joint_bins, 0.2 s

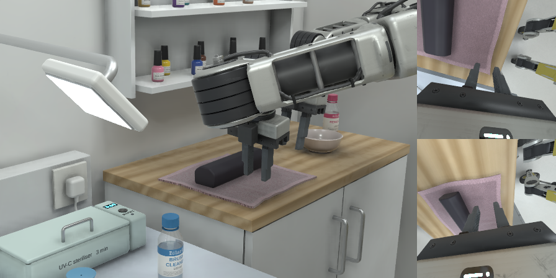R joints 80 40 -94 115 -104 77 -6, 390 -101 906, 8 11 -99, -99 12 -6, 31. L joints 70 37 -86 114 -109 78 -21, 385 74 888, 7 -18 -98, -99 12 -9, 30. Torso joints 435. Base. Camera -122 1128 1274, 49 -83 -27, -86 -51 2

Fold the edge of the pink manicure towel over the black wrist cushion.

117 146 122 148 109 114 133 72 125 125 126 124 124 125 128 70 128 128 128 128
